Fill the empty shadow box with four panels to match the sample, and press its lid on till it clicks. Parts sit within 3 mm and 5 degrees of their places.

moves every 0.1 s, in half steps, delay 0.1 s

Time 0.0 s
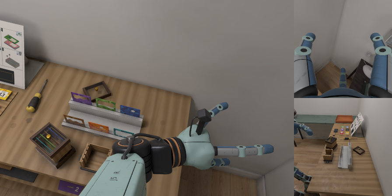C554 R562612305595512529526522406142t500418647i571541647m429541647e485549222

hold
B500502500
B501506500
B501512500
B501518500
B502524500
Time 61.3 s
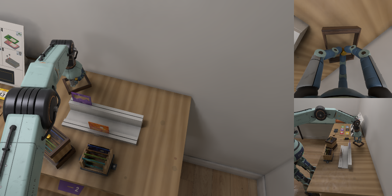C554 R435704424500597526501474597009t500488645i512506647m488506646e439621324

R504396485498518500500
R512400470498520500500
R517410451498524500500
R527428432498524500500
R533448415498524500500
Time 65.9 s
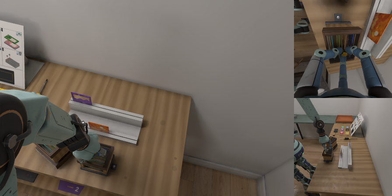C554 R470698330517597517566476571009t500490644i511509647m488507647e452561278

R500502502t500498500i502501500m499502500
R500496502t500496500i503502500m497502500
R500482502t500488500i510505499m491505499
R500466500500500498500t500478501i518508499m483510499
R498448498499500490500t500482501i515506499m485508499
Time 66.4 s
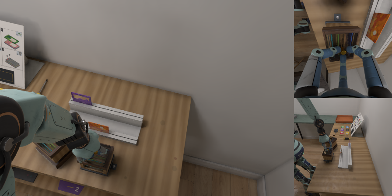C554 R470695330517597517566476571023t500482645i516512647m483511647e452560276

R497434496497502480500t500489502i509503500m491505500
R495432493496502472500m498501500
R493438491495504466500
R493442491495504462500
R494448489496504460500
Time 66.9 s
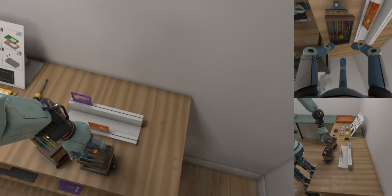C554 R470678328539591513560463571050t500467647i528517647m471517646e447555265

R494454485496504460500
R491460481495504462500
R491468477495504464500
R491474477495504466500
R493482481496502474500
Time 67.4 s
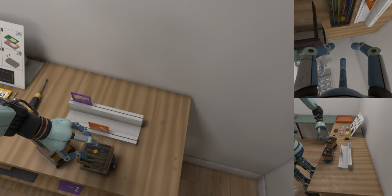C554 R468666323569572509547447571050t500467647i528517647m472517646e442554263

R496490486498502482500
hold
hold
hold
hold
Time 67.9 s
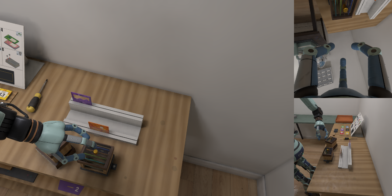C554 R468664320576565507542443571050t500467647i528517647m472517646e439555266

hold
hold
hold
hold
hold
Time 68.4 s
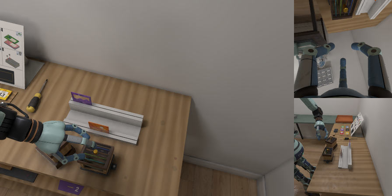C554 R468664320576565507542443571050t500467647i528517647m472517646e439555266

hold
hold
hold
hold
hold
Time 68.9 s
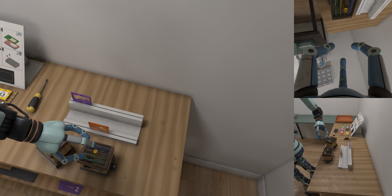C554 R468664320576565507542443571050t500467647i528517647m472517646e439555266

done
